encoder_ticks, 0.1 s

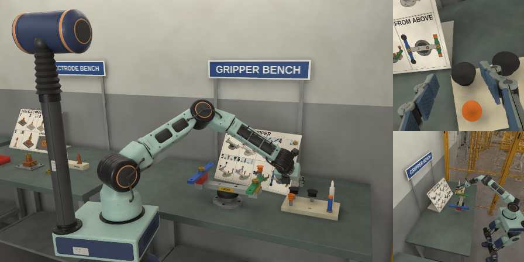R joints 38 63 -39 76 105 57 71, 534 -576 966, 76 -18 -63, -24 -97 0, 68. Torso joints 404. Base. Camera -952 -464 1581, 95 20 -25, 20 -98 -3
2483,2766,1604,2913,3247,2693,2853,68,404,0,0,2048

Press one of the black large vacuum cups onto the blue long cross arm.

2484,2769,1605,2911,3249,2690,2851,68,404,0,0,2048
